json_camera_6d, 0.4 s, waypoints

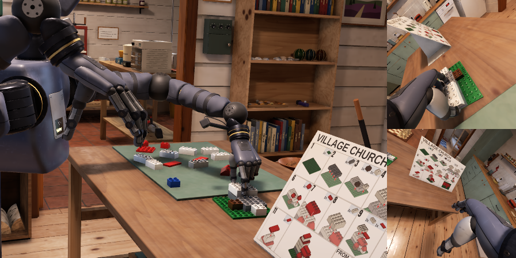R -147 10 870, -5 98 19, 100 5 -1, 96, tips 15 -12 123, 21 106 124, 4 106 125, -13 107 122, -28 104 102. L 127 167 1522, -9 98 19, -32 -21 92, 37, tips 13 -12 124, 13 -84 125, 7 -45 63, -10 -43 56, -22 -42 51. Base. Camera 1295, 5 -98 -19
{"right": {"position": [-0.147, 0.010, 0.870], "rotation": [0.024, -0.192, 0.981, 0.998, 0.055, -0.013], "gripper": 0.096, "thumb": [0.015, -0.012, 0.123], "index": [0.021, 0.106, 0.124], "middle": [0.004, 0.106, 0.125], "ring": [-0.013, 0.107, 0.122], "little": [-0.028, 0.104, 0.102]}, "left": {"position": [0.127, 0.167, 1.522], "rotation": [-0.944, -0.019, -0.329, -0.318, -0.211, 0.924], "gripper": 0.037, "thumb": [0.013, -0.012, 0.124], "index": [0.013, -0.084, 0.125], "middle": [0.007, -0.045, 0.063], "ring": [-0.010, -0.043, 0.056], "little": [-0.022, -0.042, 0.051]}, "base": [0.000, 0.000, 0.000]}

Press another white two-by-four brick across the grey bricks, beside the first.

{"right": {"position": [-0.144, 0.012, 0.870], "rotation": [0.024, -0.192, 0.981, 0.998, 0.058, -0.013], "gripper": 0.096, "thumb": [0.015, -0.012, 0.123], "index": [0.021, 0.106, 0.124], "middle": [0.004, 0.106, 0.125], "ring": [-0.013, 0.107, 0.122], "little": [-0.028, 0.104, 0.102]}, "left": {"position": [0.127, 0.178, 1.525], "rotation": [-0.942, -0.030, -0.333, -0.319, -0.222, 0.921], "gripper": 0.022, "thumb": [0.019, -0.060, 0.108], "index": [0.021, -0.036, 0.110], "middle": [0.007, -0.045, 0.063], "ring": [-0.010, -0.043, 0.056], "little": [-0.021, -0.042, 0.051]}, "base": [0.000, 0.000, 0.000]}
